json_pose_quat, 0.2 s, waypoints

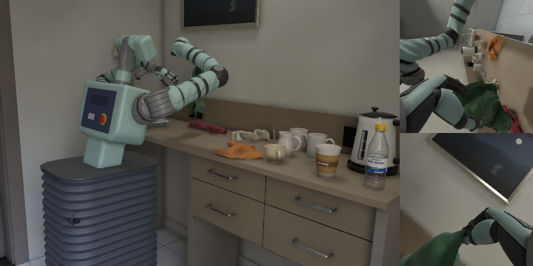R 590 33 1216, 57 17 -81, 82 0 57, 0, tips 12 34 106, 17 41 105, 5 40 107. L 455 117 1119, 66 -8 -74, -13 97 -22, 50, tips 13 -8 105, 18 -71 105, 3 -71 105. Base. Camera -797 -1386 1259, 68 70 -20, 72 -70 2
{"right": {"position": [0.590, 0.033, 1.216], "rotation": [0.154, 0.655, 0.688, 0.270], "gripper": 0.000, "thumb": [0.012, 0.034, 0.106], "index": [0.017, 0.041, 0.105], "middle": [0.005, 0.040, 0.107]}, "left": {"position": [0.455, 0.117, 1.119], "rotation": [0.349, -0.103, 0.928, -0.081], "gripper": 0.050, "thumb": [0.013, -0.008, 0.105], "index": [0.018, -0.071, 0.105], "middle": [0.003, -0.071, 0.105]}, "base": [0.000, 0.000, 0.000]}

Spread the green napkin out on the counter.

{"right": {"position": [0.598, 0.040, 1.214], "rotation": [0.154, 0.655, 0.688, 0.272], "thumb": [0.014, 0.056, 0.098], "index": [0.017, 0.029, 0.100], "middle": [0.004, 0.033, 0.102]}, "left": {"position": [0.459, 0.086, 1.111], "rotation": [0.374, -0.067, 0.923, -0.055], "index": [0.018, -0.070, 0.105]}}
